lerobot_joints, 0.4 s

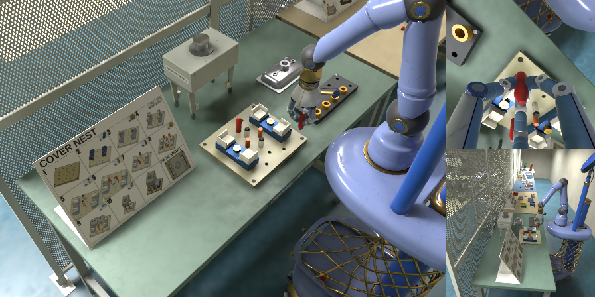R joints -5 6 11 138 -3 37 -82, 341 75 117, 0 -2 -100, -19 98 -2, 13, tips 0 -14 145, 14 8 145, -12 7 145. Torso joints 573. Base. Camera -167 977 1146, 45 -47 -76, -72 -70 0
{"j1.pos": -5.4, "j2.pos": 5.7, "j3.pos": 10.8, "j4.pos": 137.6, "j5.pos": -3.4, "j6.pos": 37.1, "j7.pos": -82.0, "grip.pos": 9, "thumb_x.pos": 0.0, "thumb_y.pos": -14.1, "thumb_z.pos": 145.5, "index_x.pos": 13.7, "index_y.pos": 7.7, "index_z.pos": 145.5, "middle_x.pos": -12.3, "middle_y.pos": 7.1, "middle_z.pos": 145.5, "t1.pos": 573.4, "forward.pos": 0.0, "left.pos": 0.0, "turn_left.pos": 0.0}

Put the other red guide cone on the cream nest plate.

{"j1.pos": -14.8, "j2.pos": 16.9, "j3.pos": 17.2, "j4.pos": 126.1, "j5.pos": -8.3, "j6.pos": 38.5, "j7.pos": -80.4, "grip.pos": 0, "thumb_x.pos": 0.0, "thumb_y.pos": 4.7, "thumb_z.pos": 134.2, "index_x.pos": -11.2, "index_y.pos": -5.5, "index_z.pos": 128.5, "middle_x.pos": 11.3, "middle_y.pos": -6.6, "middle_z.pos": 128.4, "t1.pos": 573.3, "forward.pos": 0.0, "left.pos": 0.0, "turn_left.pos": 0.0}
